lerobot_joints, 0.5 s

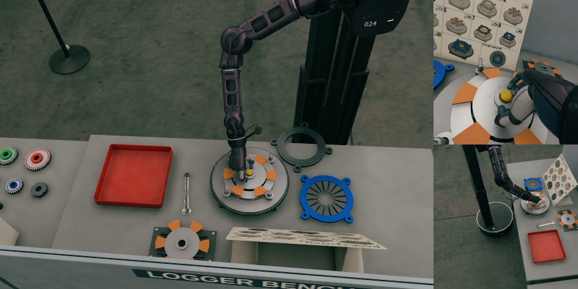R joints -22 61 -20 74 -15 5 116, 328 -450 927, 21 38 -90, 87 -50 0, 23, tips 12 16 92, 14 65 92, 5 38 53, -9 35 47, -18 35 42. Torso joints 929. Base. Camera 1069 -588 2170, -58 3 -81, 15 99 -7
{"j1.pos": -22.0, "j2.pos": 60.8, "j3.pos": -20.1, "j4.pos": 73.6, "j5.pos": -15.1, "j6.pos": 5.0, "j7.pos": 116.4, "grip.pos": 29, "thumb_x.pos": 12.4, "thumb_y.pos": 15.6, "thumb_z.pos": 91.8, "index_x.pos": 13.5, "index_y.pos": 64.8, "index_z.pos": 91.6, "middle_x.pos": 5.0, "middle_y.pos": 38.0, "middle_z.pos": 52.7, "ring_x.pos": -8.8, "ring_y.pos": 35.4, "ring_z.pos": 47.2, "little_x.pos": -18.3, "little_y.pos": 35.0, "little_z.pos": 42.4, "t1.pos": 929.4, "forward.pos": 0.0, "left.pos": 0.0, "turn_left.pos": 0.0}

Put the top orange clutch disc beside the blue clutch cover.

{"j1.pos": -30.3, "j2.pos": 66.6, "j3.pos": -14.2, "j4.pos": 82.9, "j5.pos": -12.0, "j6.pos": 1.1, "j7.pos": 118.1, "grip.pos": 10, "thumb_x.pos": 17.1, "thumb_y.pos": 43.5, "thumb_z.pos": 78.1, "index_x.pos": 18.4, "index_y.pos": 38.2, "index_z.pos": 77.8, "middle_x.pos": 5.0, "middle_y.pos": 38.1, "middle_z.pos": 52.6, "ring_x.pos": -9.0, "ring_y.pos": 35.6, "ring_z.pos": 47.1, "little_x.pos": -18.0, "little_y.pos": 35.0, "little_z.pos": 42.2, "t1.pos": 929.8, "forward.pos": -0.1, "left.pos": 0.0, "turn_left.pos": 0.0}
